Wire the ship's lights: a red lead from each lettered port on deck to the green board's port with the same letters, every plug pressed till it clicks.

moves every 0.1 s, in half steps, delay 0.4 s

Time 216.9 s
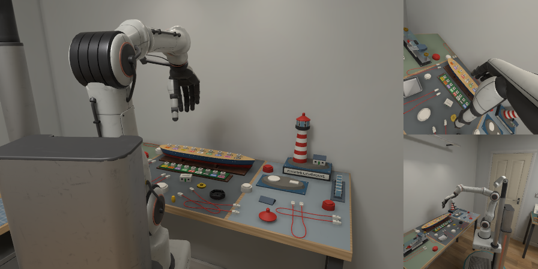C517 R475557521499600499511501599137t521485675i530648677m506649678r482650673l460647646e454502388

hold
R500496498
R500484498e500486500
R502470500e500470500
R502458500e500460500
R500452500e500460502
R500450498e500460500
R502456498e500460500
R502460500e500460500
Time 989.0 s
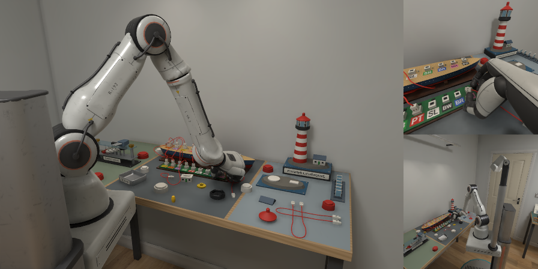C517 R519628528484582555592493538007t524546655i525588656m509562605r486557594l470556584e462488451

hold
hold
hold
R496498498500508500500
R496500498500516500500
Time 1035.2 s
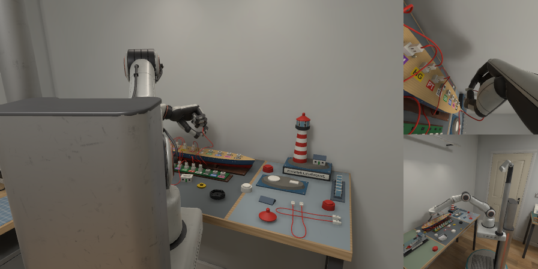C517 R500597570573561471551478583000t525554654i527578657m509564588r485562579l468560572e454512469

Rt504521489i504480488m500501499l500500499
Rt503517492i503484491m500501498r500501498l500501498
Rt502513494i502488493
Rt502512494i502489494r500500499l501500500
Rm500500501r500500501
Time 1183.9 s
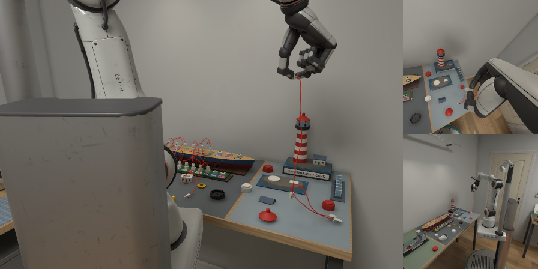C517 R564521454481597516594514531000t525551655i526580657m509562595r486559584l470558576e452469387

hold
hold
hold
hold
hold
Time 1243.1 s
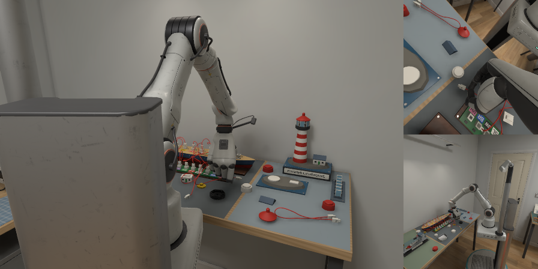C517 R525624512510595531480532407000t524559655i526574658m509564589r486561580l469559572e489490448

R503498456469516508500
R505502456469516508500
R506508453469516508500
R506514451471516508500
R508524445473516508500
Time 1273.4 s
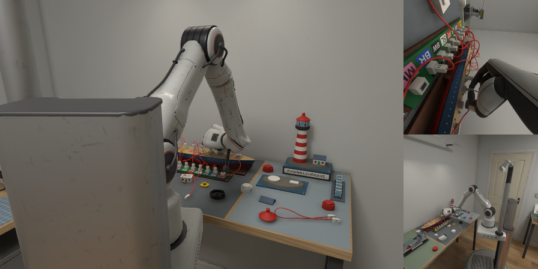C517 R518613566531553579413481546000t522553654i526579657m509564589r486562579l468560572e500496449

R500506498
hold
hold
R500504498
R500500498
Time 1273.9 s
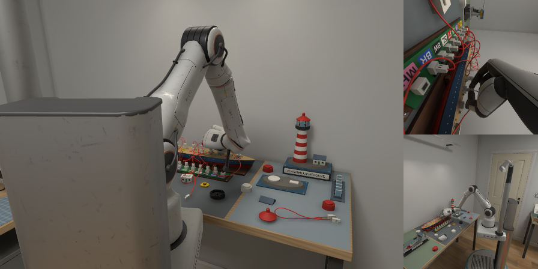C517 R518613565531552579413481546000t521554654i526579657m509564589r486562579l468560572e500496450

R502500498
hold
R502502498
R502504498
R500508498
R500510496
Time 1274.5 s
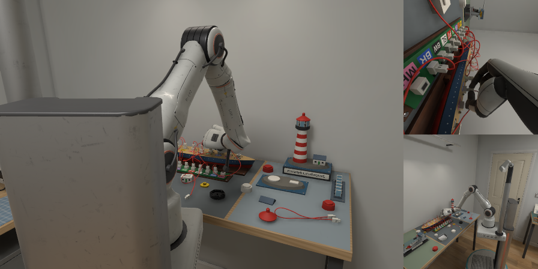C517 R518613566531553579413481546000t521554654i526579657m509564589r486562579l468560572e500496449

R500512496
R500514496500500500500
hold
R500512498
hold
hold
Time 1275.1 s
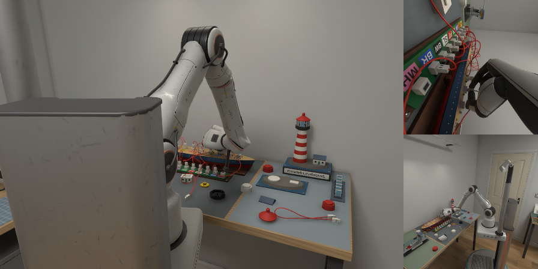C517 R518613565531552580413481546000t521554654i526579657m509564589r486562579l468560572e500497450

R500510500
R500510502
R500512502
R500514502
hold
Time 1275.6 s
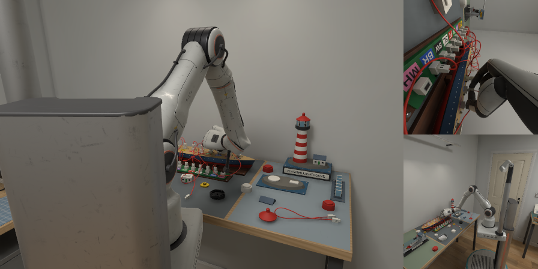C517 R518614565530552580413481546000t520554654i526579657m509564589r486562579l468560572e500497450

hold
R500508500t507523488i505478486m500500501r500499501l501499501
R500502500t505512495i502489493m500498507r500497504l501498505
R500500500t504499500i500502499m499501510r500498508l501497509
Rt503494501i499507500m500499509r500498508l501498507
Rt503493501i499507500
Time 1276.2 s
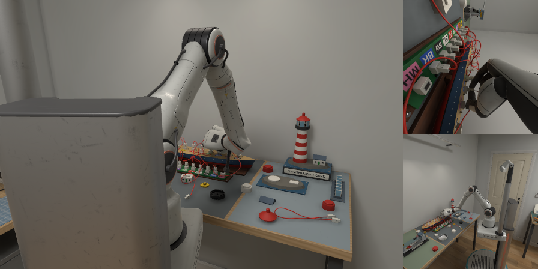C517 R518614565530552580413481546000t521554653i526579657m509564589r486562579l468560572e500497450

R496500500498500498500t502494501i499507501m500500503r500500503l501500502
R496490502488496497500t501498500m500500503r500500503l501500502
R496480504476494496500i499507502m500500503r500500503l500500502
R496474506469494494500t500501500i499507503m500500503r500500503l500500502
R498474504469496494500i499504502m499500503r500499502
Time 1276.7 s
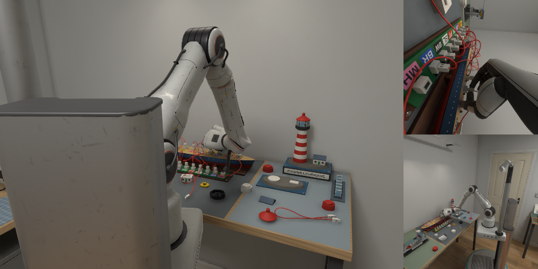C517 R519614565530552579413481546003t524548654i526583655m509562600r486558588l469556580e500497450

R502482500480498498500i500500501l501499501
Ri500498500r500499501l501499501
Ri500497499
Ri500497499
Rt499502500i500496499
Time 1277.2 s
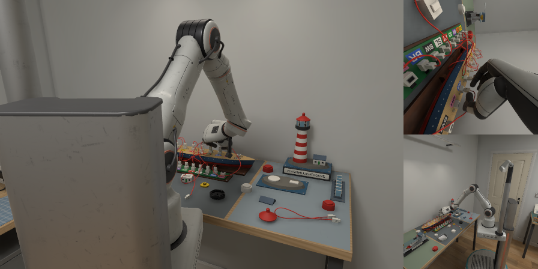C517 R518610566528567569410493544009t525547655i525590658m509562604r486558593l469556584e497492446

R502496494t500504500i501494499
R503496492t500504500i501494500
R503496492t500503500i501495500
R502498496t499503500i500495500
Ri500494500
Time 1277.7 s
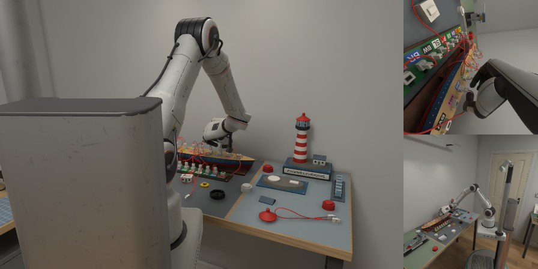C517 R519610566528569566410494544006t524548655i525587657m508562605r486557594l470555585e496492446

R500500498t500504500i500494500
R500502498t500504500i500497499
R500504498t500504500i500500499
R500506498t501506496i502491495m500500499r500500499l500501499
R498508498t502513493i503484492m500500495r500500496l501501496
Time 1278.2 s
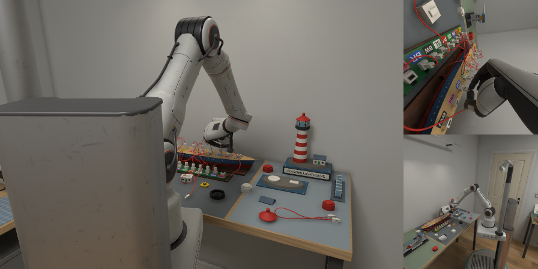C517 R519609565528569566410494544000t524553655i526579658m508562605r486557594l470555585e496491445

R498510500t503518489i504479488
R500512498m500500495r500500496l501501496
R500514498m500500496r500500496l501501496
R500516498m500500496r500500496
Rt504519489m500500496r500501496l500501497
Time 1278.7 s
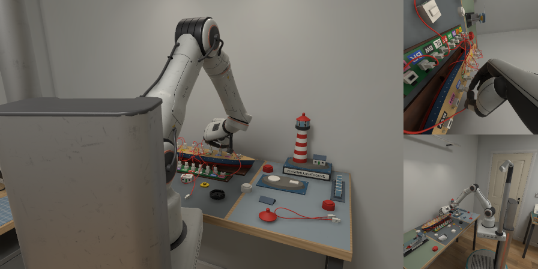C517 R519610565528569567410494544000t523553656i526578657m509562602r486557591l470556582e497492446

Rt505516491i503483490m500500496r500501496l500500497
R502512494m500500496r499501496l500501497
Rm500500496r499501496l500501497
R502512494
R498512494m500501497r500502498l500501498
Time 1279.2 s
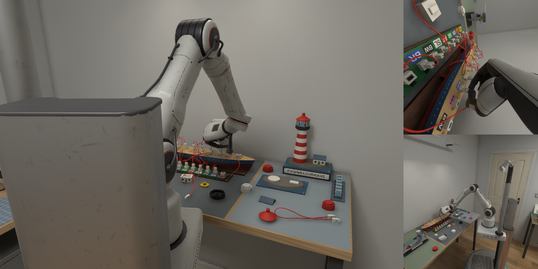C517 R519611566528569567410494544000t521557653i527575656m509562595r486558585l470557576e497492447

R494512496
R494514494
R494516494t506515492m500501500r499502499
R495516492
R495516492
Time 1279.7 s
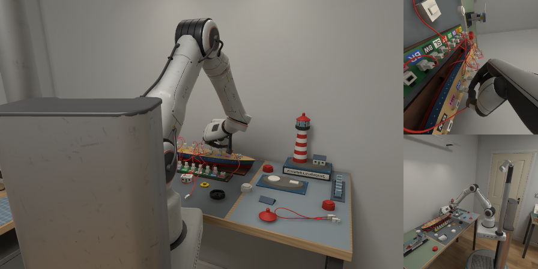C517 R518611566528569567410494544000t521558653i527575656m509563589r486559580l469559572e497492447

hold
hold
R495516492
R495518492
R495520492
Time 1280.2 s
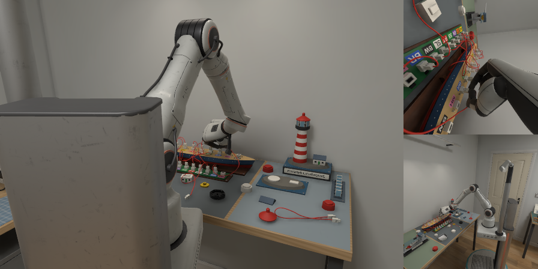C517 R518611566529569567410494544000t520558653i527574656m509564589r485561579l469559572e496492447

hold
hold
R498510494t507514493
R498500496t506509496i502490493m500500503r500499502l501499502
R498498496t505498500i500502498m500499506r500498505l501497508
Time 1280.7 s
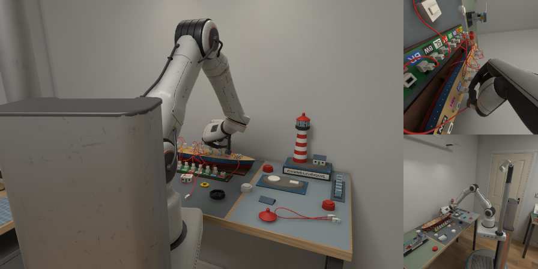C517 R518611566529569567410494544000t520559652i527574656m509564589r485561579l469559572e496492447

Rt504490502i498510500m500496511r500497511l501498508
R497494492t504489502i498512501m500498512r500498507l501498509
R495492490t504490502m500500508
R495484486t504494501i499503501m500500503r500500503
R495474486t501499500m500501502l500500502
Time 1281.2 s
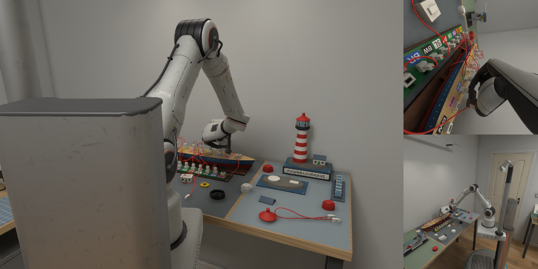C517 R518611567528569566410495544000t521557653i527576655m509563594r486559584l469557577e496492447

R493468485t499502500i500499500r500500503
R493464483
R492454481r500499502l501500500
R492454481
R495472488
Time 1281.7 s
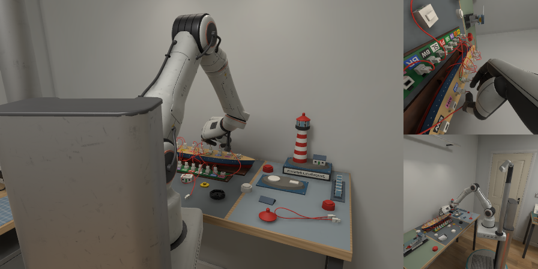C517 R517607564528569567410494544007t525546655i525586657m509562604r486558592l469556585e495490444

R500490496
hold
hold
R504520504i500500499
R509542511500500498500i500500499
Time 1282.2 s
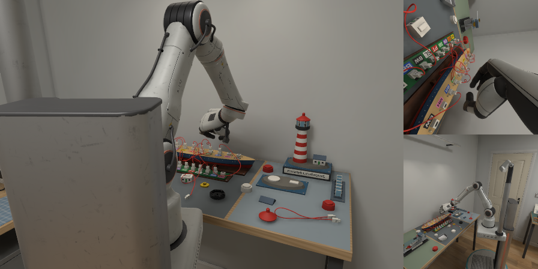C517 R515598560528569567410494544006t524548655i525586657m509562605r486557594l470556585e491483437

R513552515i500501500
R511546513i500500501
R509532511
R507514512
hold
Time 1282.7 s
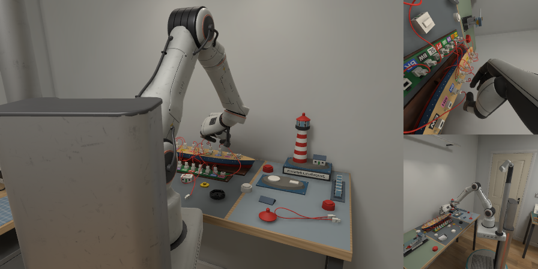C517 R516604562529569566410495544006t524548655i525586656m509562605r486557594l470556585e493486440

hold
R500498498
hold
R500498498500502500500t500503500i500496500
Rt500505500i500494500
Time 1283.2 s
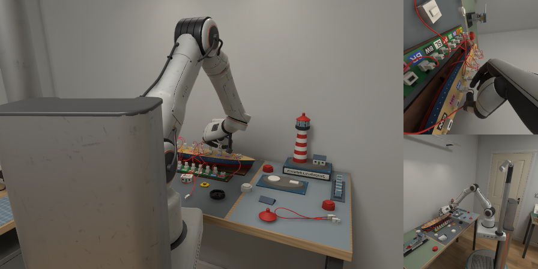C517 R518610565529569566410495544006t524548655i525587657m509562605r486557594l470556585e496491446

Ri501494500
R500498500t500504500i501494500
Rt500503500i501494500
Rt500503499i500494499
Rt500500499i500498498
Rt501507496i502491495m500500498r500501498l500500498
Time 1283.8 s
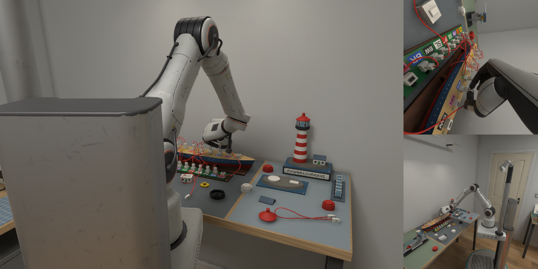C517 R518610565529569566411495545000t524552655i526581657m509562605r486557594l470556585e496491446

R500498498t502514493i503485491m500499495r500500496l501500496
Rt503519490i504480488r500500496
Rm500500495r500500496l501501496
Rm500500495r500500496l501501496
Rm500500496r500501496
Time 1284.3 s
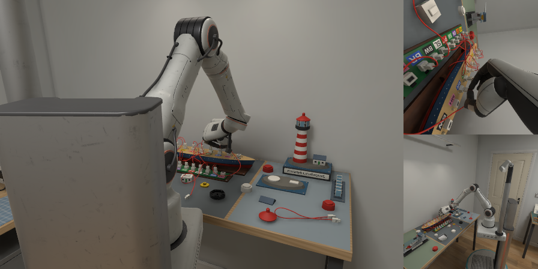C517 R518610565529569566411495545000t524553655i526578658m509562604r486557593l470556584e496491446

Rm500500496r500501496l500501497
R500500498m500500496r500501496l500501497
R500502498m500500496r500501496l500501497
R500504498m500501496r500501497l500501497
R500506498
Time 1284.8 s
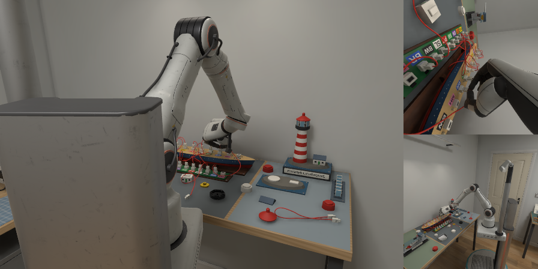C517 R518610565529569566411495545000t524553655i526578658m509562596r486557586l470557578e496491446

R500510498t503520490m500502498r499502498l500501498
R500512498
R500514498
R500516496r500502499
R500518496
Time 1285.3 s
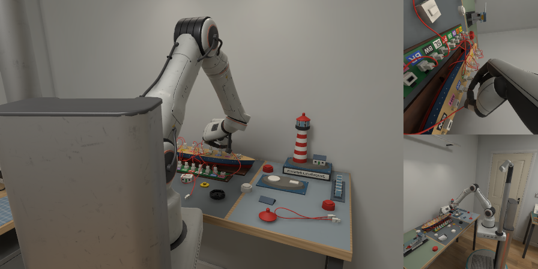C517 R519610565529569566411495545000t524553655i526578658m510563590r486558581l469558573e496491446

hold
hold
R500518496
hold
R500520494
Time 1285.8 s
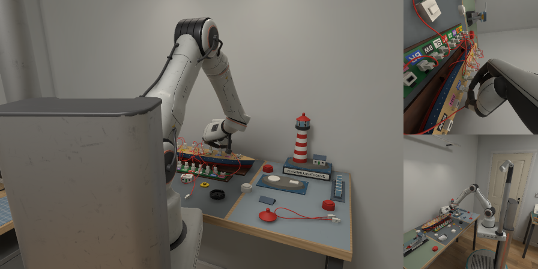C517 R518611566530569566411495545000t523554655i526578658m510564589r486561579l469559572e496492447

R500522494
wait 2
R500510496t505516491i504482488m500500501r500499501l500500501
R500502496t504507495i502492493m500500503r500499502l500500504
R500500496t503497499i500503497m499499508r500499507l501497509
R500498496t502493500i499508498m499498509r500498508l501497510
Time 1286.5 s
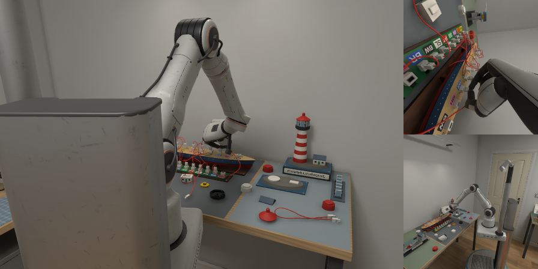C517 R518611566530569567411495545000t522554654i526578658m510564589r486561579l469559572e496492447

R498494494t501492502i499508500
R498488494t500495501i499505501m500500503r500500503l501499504
R495482490i500501500m500500503r500500503
R495476486m500500503
R493468485i500499500m500500503r500500503
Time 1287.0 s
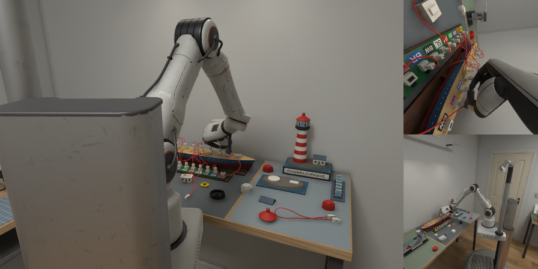C517 R519611566529569566411495545000t525552653i526582656m509562597r486559586l469556581e496492446

R489468483m500500503r500499502
R471480492m500500503
R454496506m500500503r500499501
R445510516
R451514520
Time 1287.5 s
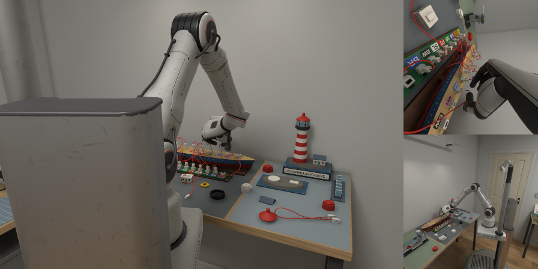C517 R517606563530569566411495545007t525547654i525587656m509562602r486559592l470555585e494488442

R471512510
hold
hold
hold
R507508512
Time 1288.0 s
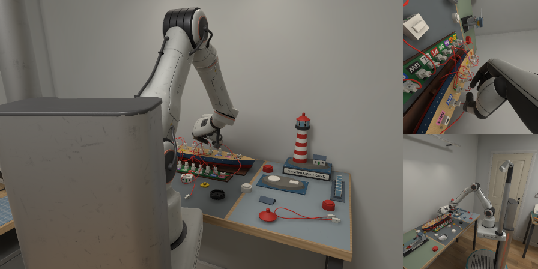C517 R506606565530569566411496545007t525547654i525587657m509561605r486557593l470555585e489487443

R514518523
R514518525
R509510515
R504504506
hold
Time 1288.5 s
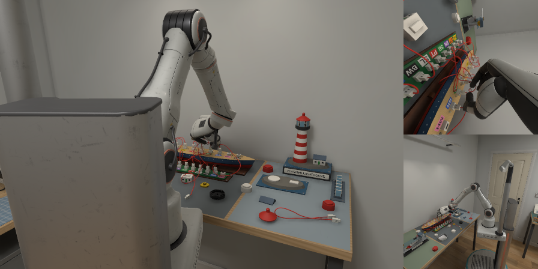C517 R505607567530569566411495545007t525547654i525587657m509561605r486557593l470555585e489488444

hold
Rt500501500
Rt500503500i500497500
R498498500t500505500i501495500
Ri501495500
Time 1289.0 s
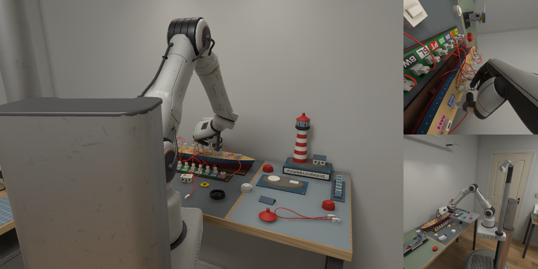C517 R508610571529569566411495545006t524547654i525587657m509561605r486557593l470555585e491491448

Rt500503500i501495500
Rt500503500i500495500
R500500500t500503500i500495500
Rt500504500i500495500
R500502498t500504500i500498500
R500502498t500503498i501495497
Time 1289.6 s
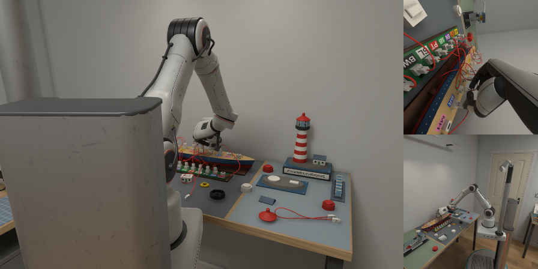C517 R508610571530569566411495545000t525551655i526581657m509562605r486557593l470555585e491491448

R500506498t501511494i502488493m500500496r500500497l500501497
R500508498t503517491i504481489m500499495r500500496l501500496
R500508498t503519490i504480488m500500495r500500496l501501496
R502512496m500500495r499500496l501501496
R502514496m500500495r499500496
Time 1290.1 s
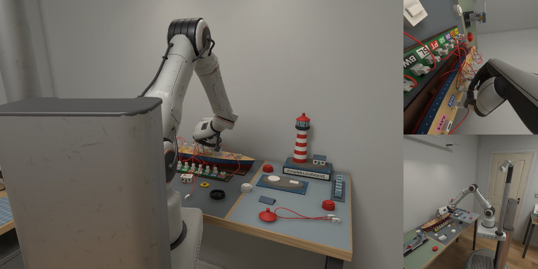C517 R508610571530569566411495545000t524554655i526578658m509561605r486557593l470555585e491492449

R502516496m500500496r500501496l500501497
Rm500500496r500501496l500501497
Rm500500496r500501496l500501497
Rm500500496r500501496l500501497
hold
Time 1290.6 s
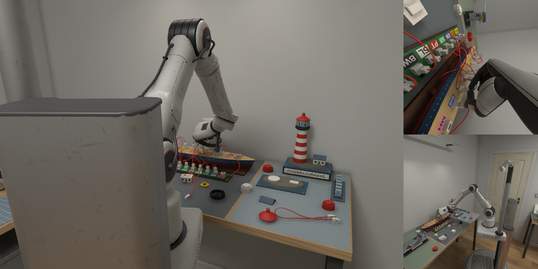C517 R508611572529569566411495545000t524554654i526578658m509561597r486557587l470557578e491492449

Rm500502498r499502498l500501498
R500518494
R502518494
hold
R501520492
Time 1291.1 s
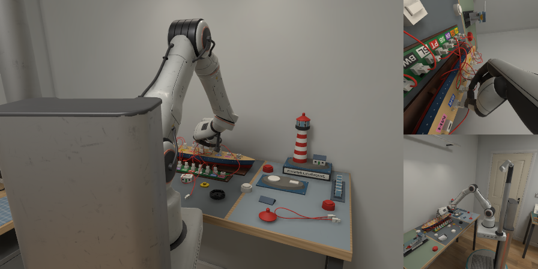C517 R508611572530569566411495545000t524555654i527578658m509561591r486559581l469559574e491492449

hold
hold
R503520492
hold
R505520492
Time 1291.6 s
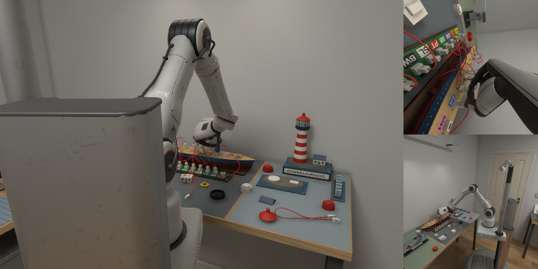C517 R508611571529569566411495545000t524555654i526578658m509563590r485560580l469559573e491492449

hold
hold
R505520490
hold
R505522490
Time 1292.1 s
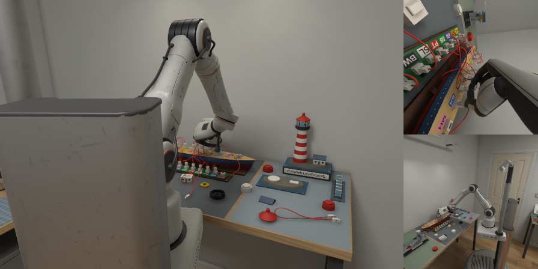C517 R508611571529569566411495545000t524555654i526578658m509563590r485560580l469559573e492492449

hold
hold
R505522490
hold
hold
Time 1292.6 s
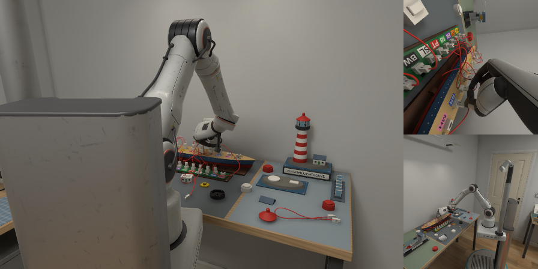C517 R508611571529569567411495545000t524556655i526578658m509563590r485560580l469559573e492492449

R504510494t502515491i503482489
R500502496t501506495i501492494m500499506r500499505l501498505
R500500496500498498500t499496499i499504498m500499508r500497511l502496507
Rt499492500i499508499m500497512r500498510l501498506
Rt499491502i499510501m500500504
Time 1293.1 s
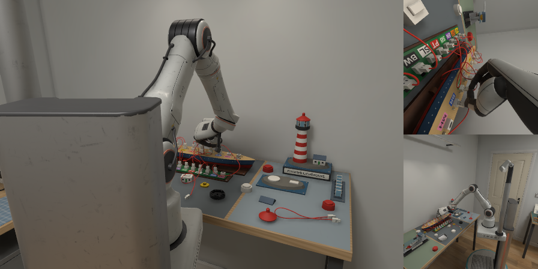C517 R508611571529569566411494545000t525556655i526578658m509563590r485560580l469559573e492492449

R500496496t500492502i499507501m500500503r500500503l500500502
R500492496t500495501m500500503r500500503l500500502
R498490494i499502500m499500503l501500502
R497488492t500499500m499500503l501500502
R495484490t500502499m500501502l501500502
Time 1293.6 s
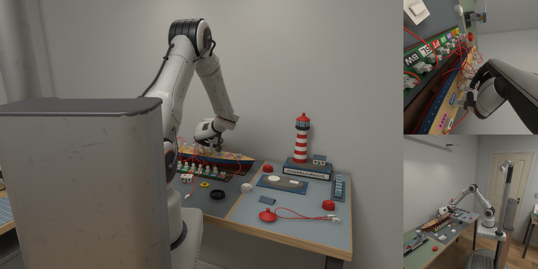C517 R509611571529569566410495544004t524548655i526585656m509561600r486558591l469556580e492492449

R495474486t500503499i499500500
R493464483i499499501l500500501
R492454481i500499500
R492454481i500498500
R495470488
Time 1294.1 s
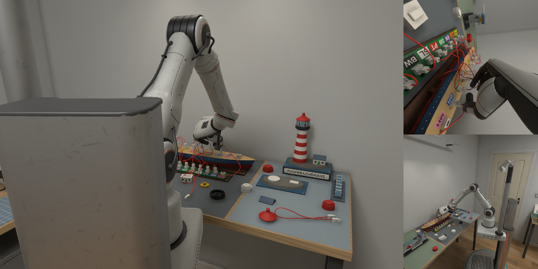C517 R508608569529569566410495544008t524546655i525588656m509561605r486558594l470556583e491490447

hold
hold
hold
R507482487500504500500t500501501i500498500
R516466477500508502500t501502499i501496498m500500499r500500499
